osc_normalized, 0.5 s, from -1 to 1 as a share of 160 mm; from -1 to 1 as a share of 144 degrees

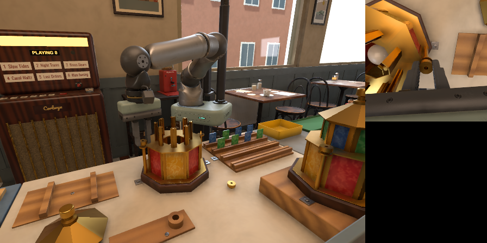R 656 136 133, 0 0 -100, 87 -49 0, 21. Base. Camera 1059 485 362, -84 -45 -32, -47 89 -2

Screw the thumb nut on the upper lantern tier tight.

[-0.004, 0.005, -0.002, 0.000, 0.000, -0.085, 1.00, 0.000, 0.000, 0.000]
